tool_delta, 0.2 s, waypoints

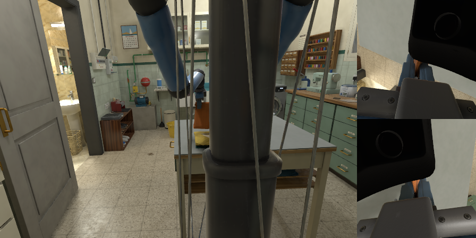R 229 260 1224, -8 90 42, -4 -43 90, 10. L 123 260 1220, 5 90 43, 4 42 -90, 11. Base. Camera 1298, -1 27 96, 100 5 0

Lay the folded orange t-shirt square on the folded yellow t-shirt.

R497504511497500500496 L501496511503500500495 B500500500
